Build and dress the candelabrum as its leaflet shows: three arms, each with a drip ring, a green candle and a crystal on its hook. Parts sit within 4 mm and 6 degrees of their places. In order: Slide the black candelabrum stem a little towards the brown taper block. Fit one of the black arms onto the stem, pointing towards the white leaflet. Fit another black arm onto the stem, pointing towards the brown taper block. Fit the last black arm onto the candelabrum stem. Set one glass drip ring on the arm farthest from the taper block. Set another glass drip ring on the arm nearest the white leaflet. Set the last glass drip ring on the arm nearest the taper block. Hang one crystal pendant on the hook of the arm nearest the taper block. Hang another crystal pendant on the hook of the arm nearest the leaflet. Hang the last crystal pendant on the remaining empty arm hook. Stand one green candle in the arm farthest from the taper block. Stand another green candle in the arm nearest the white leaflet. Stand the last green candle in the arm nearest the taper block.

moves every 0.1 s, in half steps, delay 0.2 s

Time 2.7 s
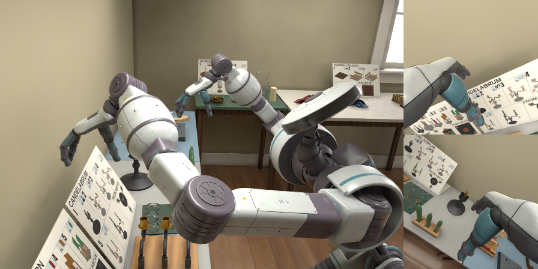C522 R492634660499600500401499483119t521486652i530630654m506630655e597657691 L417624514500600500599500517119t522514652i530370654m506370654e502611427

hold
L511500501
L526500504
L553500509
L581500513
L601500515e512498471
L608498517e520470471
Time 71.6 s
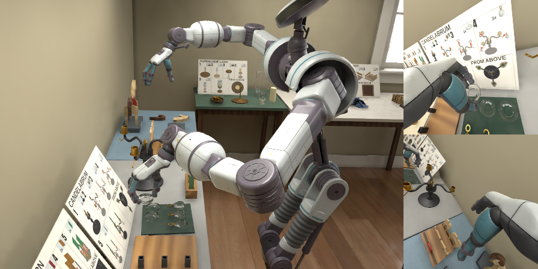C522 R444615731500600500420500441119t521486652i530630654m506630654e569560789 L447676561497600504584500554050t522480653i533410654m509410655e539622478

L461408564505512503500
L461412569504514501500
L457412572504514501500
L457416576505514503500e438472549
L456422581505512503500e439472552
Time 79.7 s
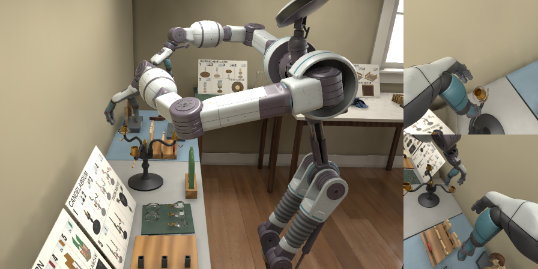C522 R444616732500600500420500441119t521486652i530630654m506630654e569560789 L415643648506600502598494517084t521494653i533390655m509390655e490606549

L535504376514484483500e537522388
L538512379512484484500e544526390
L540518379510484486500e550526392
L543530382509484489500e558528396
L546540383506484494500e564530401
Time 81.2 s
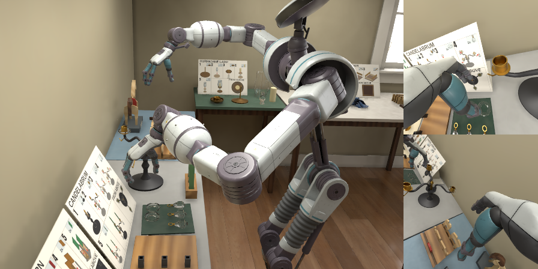C522 R444615731500600500420500441119t521486652i530630654m506630654e569560789 L447676574506599510586490550084t521494654i533390655m509390655e533625485

L534572454489490505500
L522554470492494502500
L510532484
L503514495498500501500
L500504500
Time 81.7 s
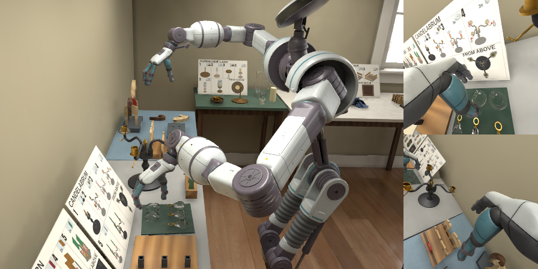C522 R444615731500600500420500441119t521486652i530630654m506630654e569560789 L455693562500600501582499557084t521494654i533390655m509390655e541630481

hold
hold
L500508500t500499500i500501500m500502500
L498520501t500496500i500505500m500505500
L498536501t500496500
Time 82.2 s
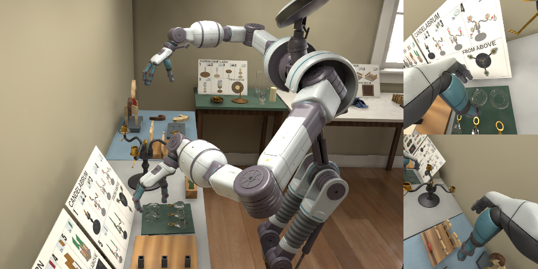C522 R444615731500600500420500441119t521486652i530630654m506630654e569560789 L456695562500600500582500557082t521494653i533391655m509391655e542630481

L498544501t500496500i500505500m500505500e500514508
L499550498t500496500i500505500m500505500e502514508
L500546500i500505500m500505500e502514508
L500534500t500496500i500505500m500505500
L500522500t500496500i500505500m500506500
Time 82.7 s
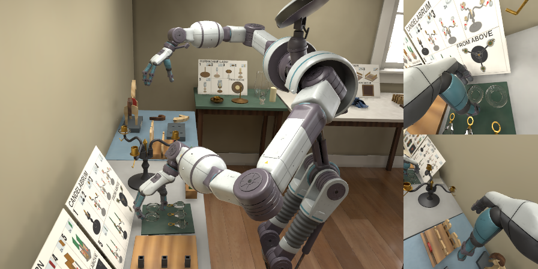C522 R444615731500600500420500441119t521486652i530630654m506630654e569560789 L455705562500600500582500557069t522488653i533399655m509399655e542634483

L500510500t500496500i500505500m500506500
Lt500496500i500505500m500505500
Lt500496500i500505500m500506500
L501506502t500496500i500505500
Lt500495500i500505500
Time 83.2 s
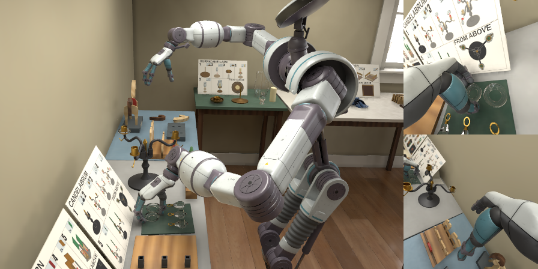C522 R444615731500600500420500441119t521486652i530630654m506630654e569560789 L455707562500600500582501557058t522484654i533407655m509403655e543635483

L503504501t500495500i500505500m500506500
L503502501t500499500i501500500
L503500501i500499500m500506500
Lm500507499
Lm500506500
